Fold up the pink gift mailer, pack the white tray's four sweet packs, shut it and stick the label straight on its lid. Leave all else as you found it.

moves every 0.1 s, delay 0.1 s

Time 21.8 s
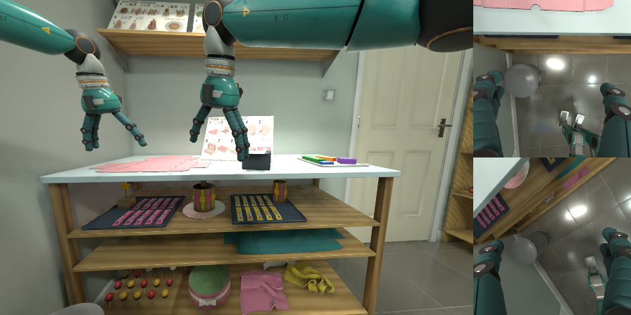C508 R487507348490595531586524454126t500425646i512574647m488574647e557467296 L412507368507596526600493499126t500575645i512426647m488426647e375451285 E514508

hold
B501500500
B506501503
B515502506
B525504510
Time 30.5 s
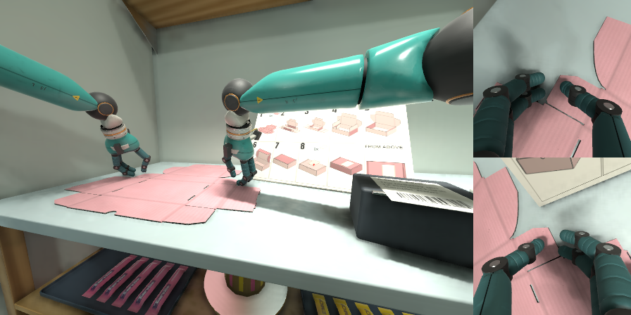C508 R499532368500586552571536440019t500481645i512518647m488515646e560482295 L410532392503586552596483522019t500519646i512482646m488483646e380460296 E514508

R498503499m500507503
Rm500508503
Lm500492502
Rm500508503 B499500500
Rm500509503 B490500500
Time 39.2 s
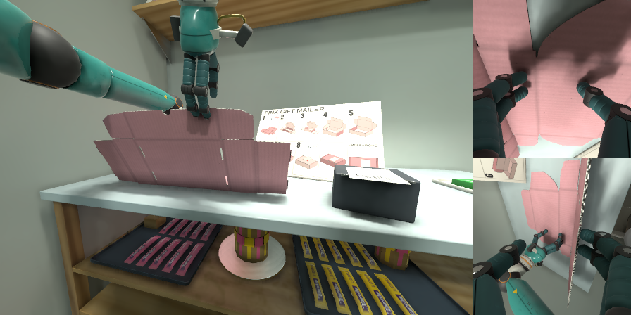C508 R483483340496578562482561423070t500456645i512544647m488543647e558450293 L456533388519598493524502597066t500542646i512459646m488459647e419470322 E514508

R499503499
R495514485497501499500i500497500
R492525470495502499500t500499500i500498500m500501500 Li500493502
R492530464494502498500
R494529464494502498500i500500499e491508503
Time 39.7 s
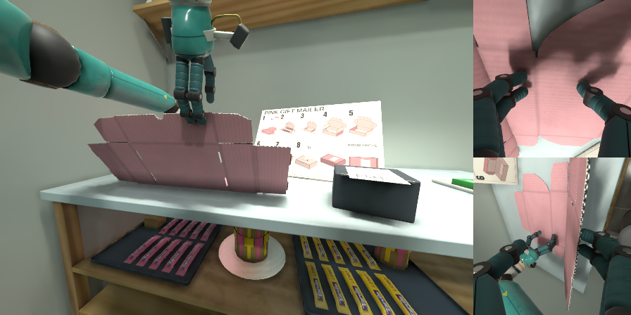C508 R481490331498581559481557420070t500456645i512543647m488543647e555453294 L456533388519598493524502597066t500542646i512459646m488459647e419470322 E514508

R497526465495502498500t500499500i500501500e491505501
R499519467496502498500t500498500m500502500e494499501
R506497477497501498500i500502500e502483496
R512473489t500498500i500502500e511466491
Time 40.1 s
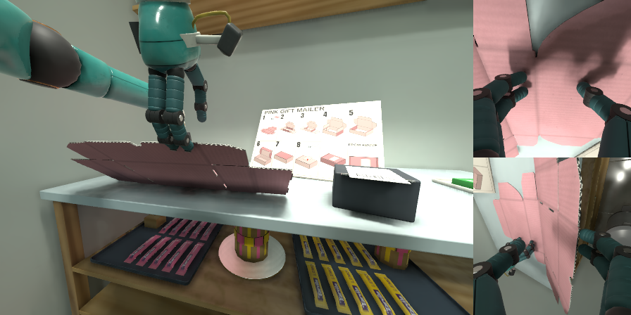C508 R480499318501584554480553418072t500455645i512544647m488544647e553454294 L456533388519598493524502597066t500542646i512459646m488459647e419470322 E514508

R516457497e517464489
R516455500e517468488
R510471502499500500500e511478491 Li500493503
R503490502
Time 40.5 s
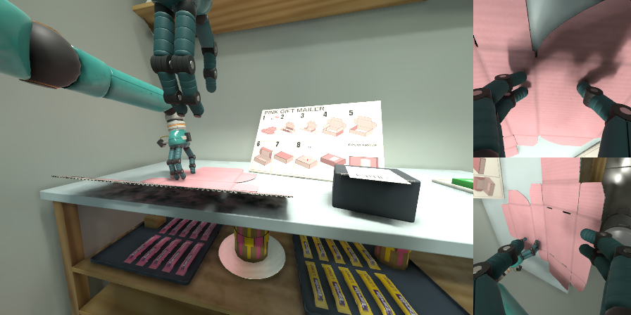C508 R487481314502585553480552417075t500453645i512545647m488545647e560438289 L456533388519598493524502597066t500542646i512459646m488459647e419470322 E514508

R500500502
L499515500
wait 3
R499502503
hold
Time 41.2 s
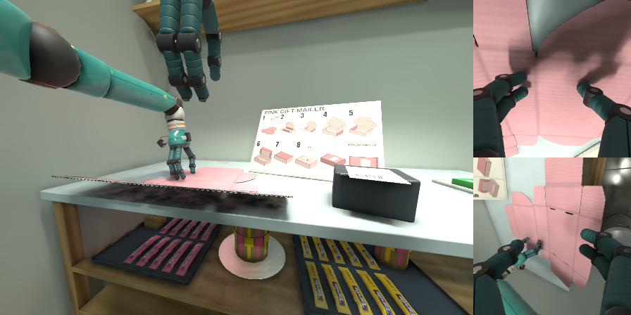C508 R487481314502585553480552417075t500453645i512545647m488545647e560438289 L456533388520598493524502597066t500542646i512459646m488459647e419470322 E514508

R500501503
hold
hold
R516504516495499508500 L491494500t500502500i500490503m500498500
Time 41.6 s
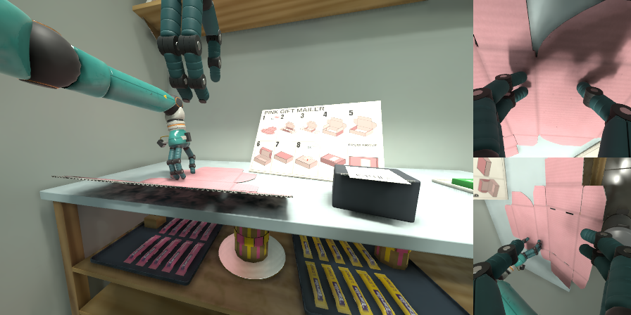C508 R487481315502585553480552417075t500453645i512545647m488545647e560438289 L456533388520598493523502597066t500542646i512459646m488459647e419470322 E514508

R532508532490497516500 L481475500t500504500i500487502m500496500
R542510538488496520500 L474462499503499500500i500494500
R540510536489496520500 L471464491502500501500t500505500i500501498m500495500
R536513536490496519500 L464477482502500503500t500503500i500504498
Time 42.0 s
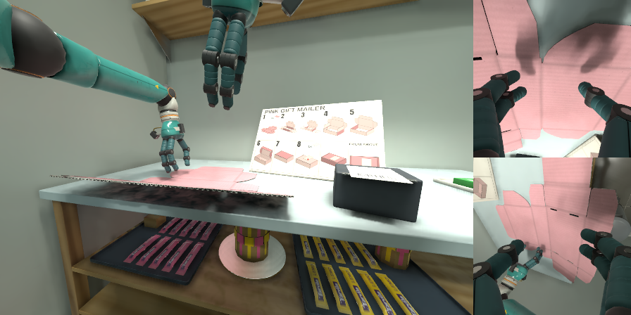C508 R500484326480589540474535410075t500453645i512545647m488545647e584452288 L447522386519598495523500597076t500546646i512449649m488456647e410463317 E514508

R532516539491496519500 L458488476501500505500t500504500i500501499m500495500
R526520540494497518500 L456494472501500507500i500499499
R522524541498498517500 L456495471501501507500t500504500i500497500m500496500
R519527541500498517500 L456495470501501506500
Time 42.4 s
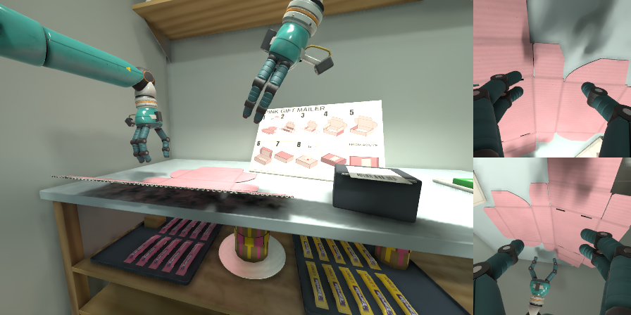C508 R512491343455584529472517406075t500453645i512545647m488545647e596468284 L430517376511599498523499597081t500550646i512451647m488451647e392458306 E514508

R516528542501497517500 L458497471501500506500t500503500i500497500m500497500
R515529542501497517500 L466503474501500505500
R514528539501498516500 L475511478500500504500
R509519524500499510500 L486519482
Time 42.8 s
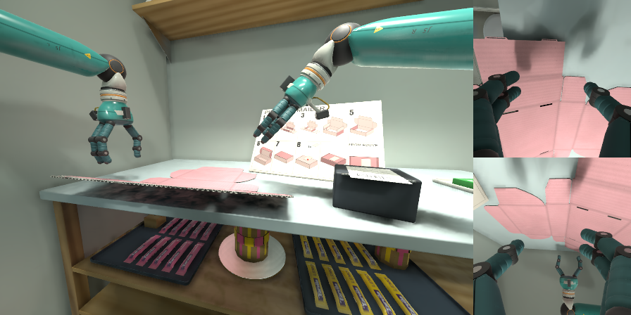C508 R519503361434570527472510404075t500453645i512545647m488545647e595483284 L413517364503600500524499597087t500553646i512449647m488448647e381456295 E514508

R503507509 L494524485
L496526488
L497527490
L499527493
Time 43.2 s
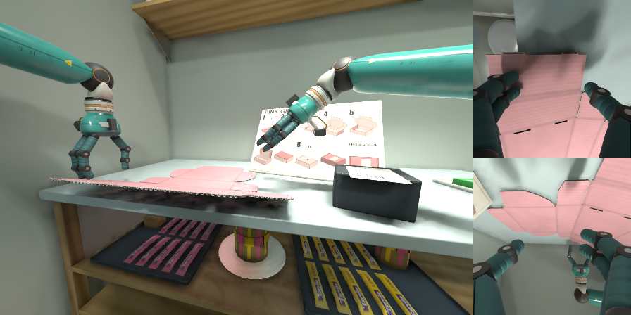C508 R520506365430566526472509404075t500453645i512545647m488545647e594485285 L410527358502600500524500597087t500553646i512448647m488448647e378457291 E514508

L499524495500501500500
L499515498
hold
hold
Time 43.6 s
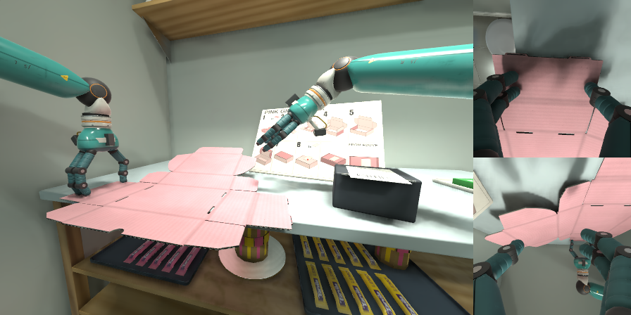C508 R520506365430566527472509404075t500453645i512545647m488545647e594485285 L410534357502600499524500597087t500553646i512448647m488448647e377458292 E514508

hold
R499500500 Lm500500499
hold
L500507499
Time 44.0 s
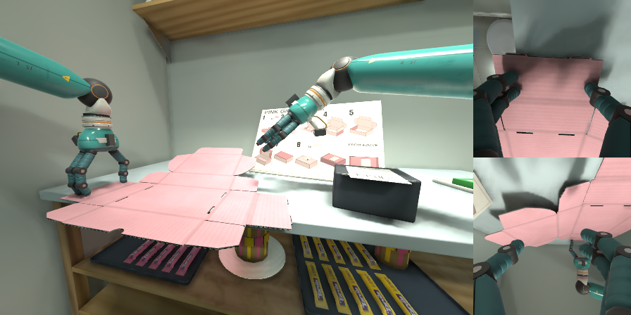C508 R520506365430566526472509404075t500453645i512545647m488545647e594485285 L410534357502600499524501597088t500553646i512448646m488448646e377458292 E514508

L499510499
L499512499
L499514499m500500501
L499515499
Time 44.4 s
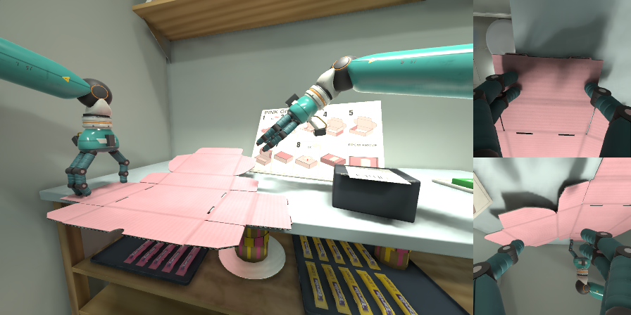C507 R520506365430566527472509404075t500453645i512545647m488545647e594485285 L410534357501600500524500597088t500553646i512447646m488448646e377459292 E514508

Lm500500501
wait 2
R495510514495508506500 L499516499t500501500
R491519526491515512500 L499517499i500501502
R490524531488518514500 Lm500500502
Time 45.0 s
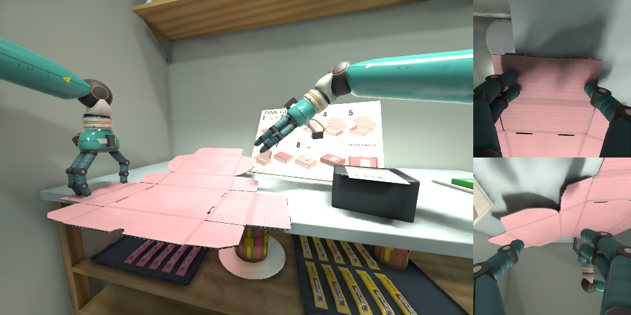C507 R518510370427562530462500408075t500453645i512545647m488545647e591488286 L410534357501600499524500597088t500553645i512447646m488448646e377459292 E514508

R490523530489517513500
R492526524492513509500 Li500502502
R494529517495508505500 Lt500502500
R496529511
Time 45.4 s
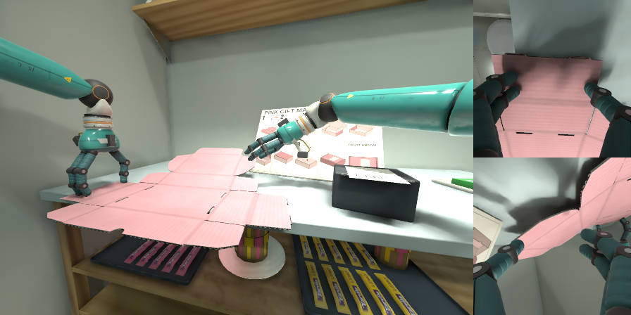C507 R515520379425556536447482417075t500453645i512545647m488545647e582494288 L410534357501600499524501597088t500553645i512447647m488448647e378459293 E514508

R495527507500501501500
R488518506
R481507506
R480496504502498497500
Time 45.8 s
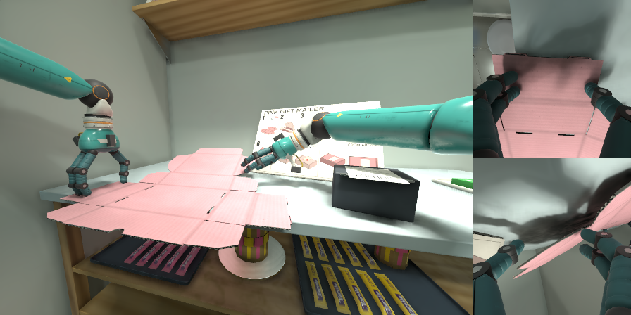C507 R511527382425555537446482418075t500453645i512545647m488545647e577497289 L409534357501600499524501597088t500553645i512447647m488448647e378459293 E514508

R485489500504496494500 Li500502501
R492482494505494490500
R496477489507492488500
R497476484508489487500
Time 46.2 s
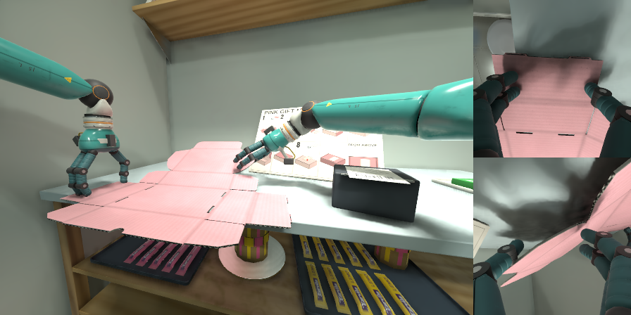C507 R507522380428560536450492413076t500453645i512545647m488545647e576493290 L410534357501600499524501597088t500553645i512447647m488448647e378459293 E514508

R495478480508487486500 Lt500502501i500503501
R492479476507486488500 Lm500500501
R489482473506487491500
R487485471501491497500 Lm500500501
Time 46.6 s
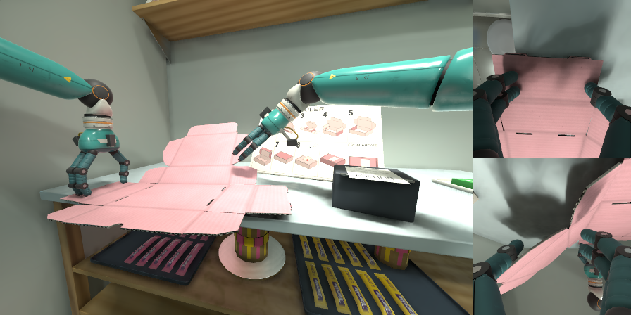C507 R504511368434569530470512405076t500452645i512545647m488545647e583484290 L410534357501600499524501597088t500553646i512448647m488448647e377459292 E514508

R485488471497495503500 Lt500503500m500500501
R484491470495497505500t500501500 Lm500499500
R484493469495497503500 Lm500499500
R484496468494497501500 L499518499m500499500
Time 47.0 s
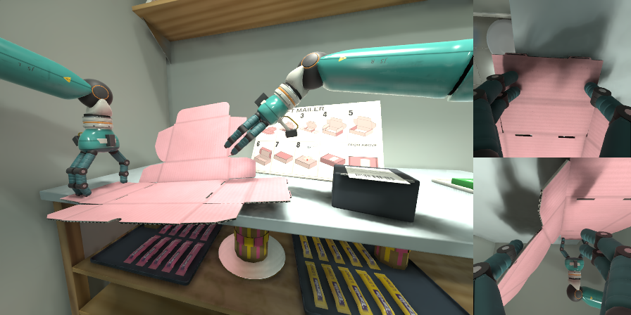C507 R499507356430567524474507404077t500452645i512545647m488545647e587484289 L409534357501600499525501597088t500553646i512448646m488448647e377459292 E514508

R485500468494497499500
R486505467495498497500t500503501
R487509468497499496500t500504501
R488513470498499495500t500505501 Li500504502m500500501
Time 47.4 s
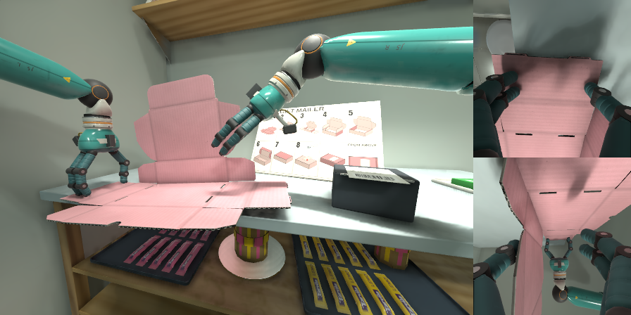C507 R493507340432571517477501403078t500450646i512545647m488545647e591484287 L410534357501600499525500597088t500553646i512447646m488448646e377459292 E514508

R490515474499499495500t500505500
R493510485t500505500
R497504496499500499500
R499502502499500499500t500504500
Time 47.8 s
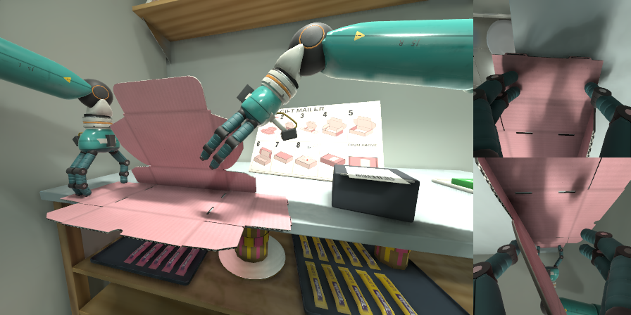C507 R491511332435574516477501403076t500453646i512545647m488545647e591484287 L410534357501600499525501597088t500553646i512448646m488448647e377459292 E514508

Lt500503500
R498503501500500499500
R496511494503502497500
R494519487507503495500t500503499
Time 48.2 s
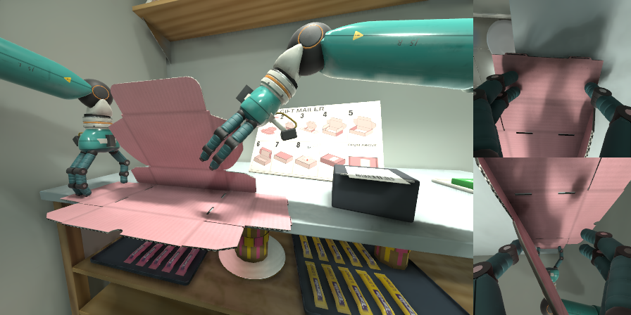C507 R490513331437575518476504403074t500454646i512545647m488545647e591483287 L410534357501600499525501597088t500553645i512448646m488448647e377459292 E514508

R493523485509504494500t500502499
R494522487508504494500
R496514493504502496500t500500499
Rt500499500
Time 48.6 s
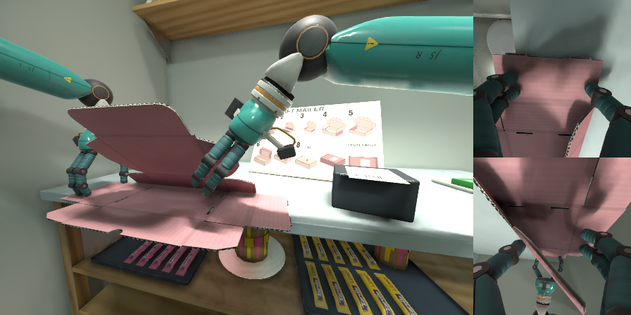C507 R488520325443577529472516405073t500455645i512545647m488545647e592485286 L410534357501600499525501597088t500553645i512448646m488448647e377459293 E514508

hold
Rt500500501 Lm500499500
Rt500500501
hold
Rt500500501
hold
Li500504502
hold
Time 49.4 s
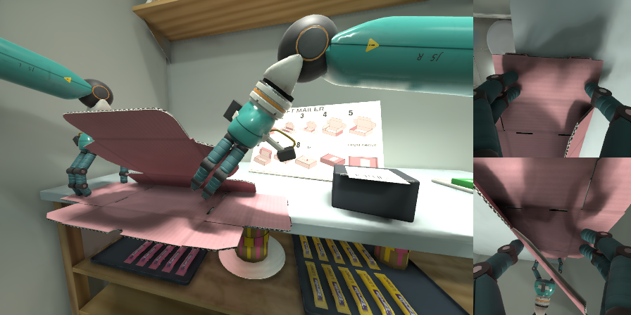C507 R488520325444577530472516405076t500452646i512545647m488545647e591485286 L410534357501600499525501597088t500553645i512448647m488448647e377459292 E514508

Lm500498501
hold
hold
hold
Rt500502500
L499518499
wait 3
Rt500501500 Lm500498500
Rt500502499
Li500504501
hold
Lm500497500
hold
R499501502500500500500 Lt500503501
hold
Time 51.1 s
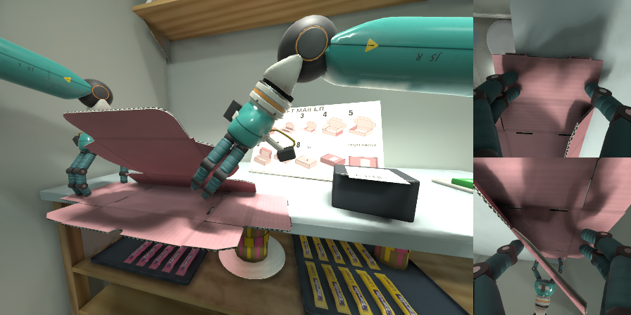C507 R488520325444577530473516405076t500453645i512545647m488545647e591485286 L410534357501600499525501597088t500553645i512448646m488448646e377459292 E514508

hold
R503487511493498504500t500502501
R507473522488496509500
R510470531490496510500 Lt500503500i500504502m500497501
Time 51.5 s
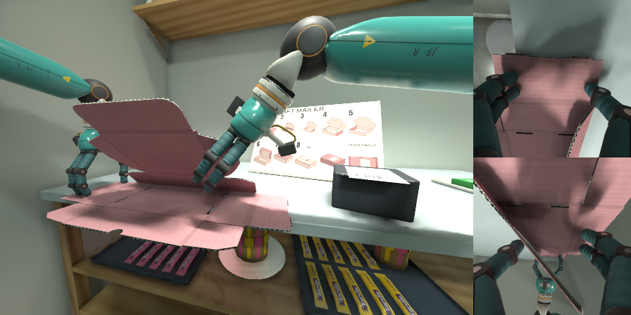C507 R490514329438576522474507404075t500453646i512545647m488545647e592483286 L410534357501600500525500597088t500553646i512448646m488448646e377459292 E514508

R511476534495497509500t500501500
R514482538499499507500 Lt500503499
R518487540502501505500
R525491540504502503500t500499500
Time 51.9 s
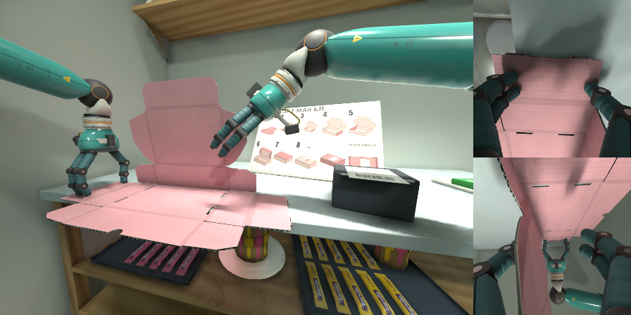C507 R496505344430569518476501403074t500454646i512545647m488545647e591483287 L410534357501600499525501597088t500553645i512448646m488448647e377459292 E514508

R530494534505502501500 Li500505502
R532497512504502494500
R531500487503503487500
R524501472502503483500 Lt500504500
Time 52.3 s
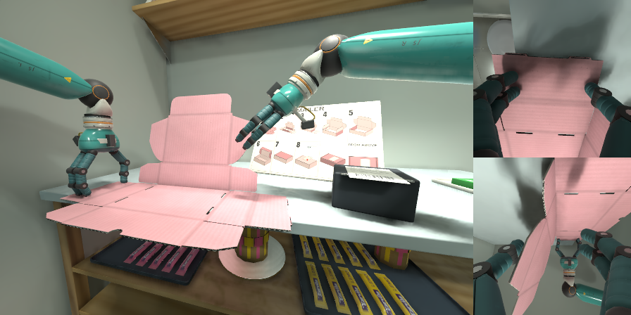C507 R510503349436573524474509404075t500453646i512545647m488545647e597480284 L410534357501600499525501597088t500553645i512448647m488448647e377459292 E514508

R514504467501503482500 L501516498i500504502m500497500
R495510469501503482500 L508508497502504500500m500496500
R478515471502503483500 L518500495503511500500t500505500i500502501m500494500
R466517473503503484500e470482518 L523495495504522501500i500501501
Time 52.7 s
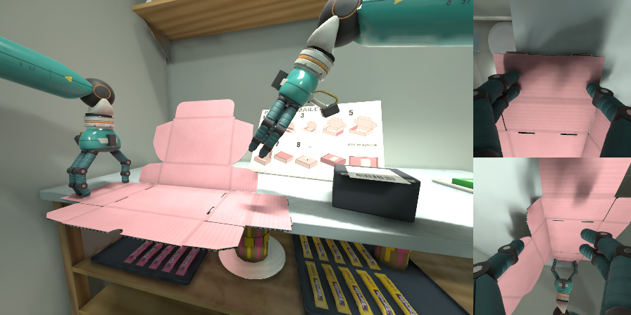C508 R510507335458586529473518406075t500453646i512545647m488545647e599472283 L413534355500600499533501595093t500557645i512449647m488445647e378458292 E514508

R460517473503503484500 L521492496505530502500t500501501i500499501m500499500
R457518473503503484500 L517492496505535503500t500499501i500496500
R456520473504504484500 L515495497505536504500t500499500i500494499m500500499
R457520473504504484500 L514496497504536504500
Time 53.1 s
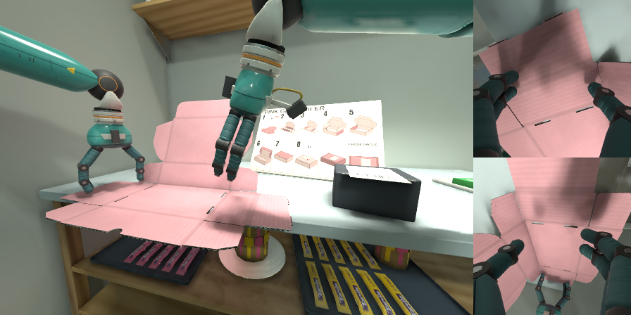C508 R493515324481592535474530408075t500453646i512545647m488545647e578465292 L421530354496600507573498568095t500557646i512446648m488444647e378458292 E514508

R458520474503503484500 L514496497504535504500t500502500i500496499m500498500
R459520475503503484500 L514496497504535504500t500502500
R461520477503503484500 L514497496504535504500t500503500i500497499m500497500
R466523483503502489500 L514498496504536504500e500495498
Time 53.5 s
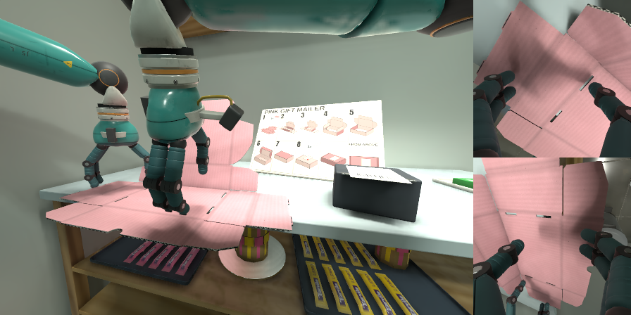C508 R478522314502592539477539411075t500453646i512545647m488545647e555464295 L426529353496599514596500528099t500559646i512443647m488442647e378457291 E514508

R473527491502501495500 L515499497504534504500t500502500i500497500m500498500
R480530498500501498500 L515501499503528503500
R484529502 L515506500501519502500i500499500
R490519502 L514512502501510501500
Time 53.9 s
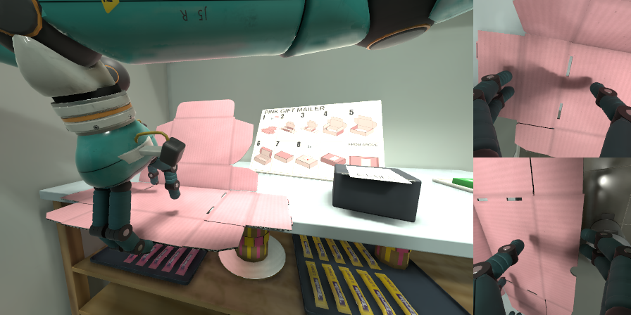C508 R466535311511591541479542412075t500453646i512546647m488545647e533470293 L433529352499598521598505480104t500561646i512440647m488440646e378457292 E514508

L514515503
R500501500 L509510502
L504504501
hold
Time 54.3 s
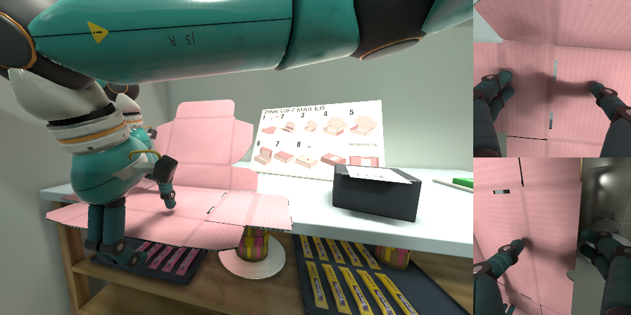C508 R465537312510591541479542412075t500453646i512546647m488545647e532471293 L437533353500598522597505477103t500560646i512440647m488440646e380458295 E514508

hold
hold
hold
R500500499 Lt500502500
R501499499
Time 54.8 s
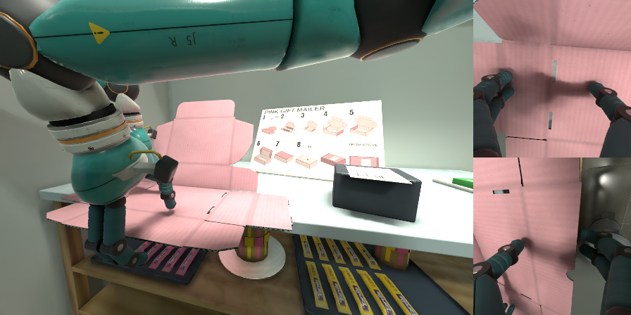C508 R465537312510591541479542412075t500453646i512546647m488545647e533471293 L437533353501598522597504477103t500560646i512440647m488440646e380458295 E514508

hold
R500500500
Lt500502499
Lt500503499
L500504500
L500506500
L500509500t500502500
